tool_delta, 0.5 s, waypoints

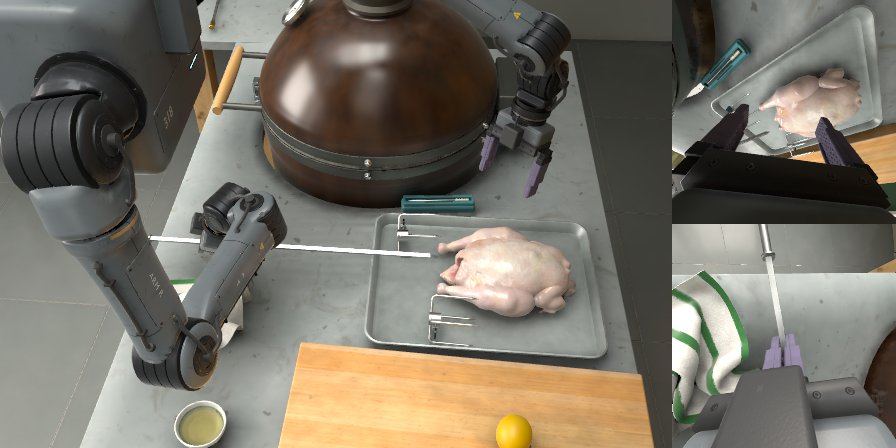R -293 1035 985, -37 83 42, 11 -41 91, 8. L 286 923 1027, -19 97 -16, 66 0 -75, 94. Base. Camera 1102, -3 71 70, 100 4 0

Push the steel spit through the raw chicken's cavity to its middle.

R493494513500500501493 L500500500500500500500 B500500500
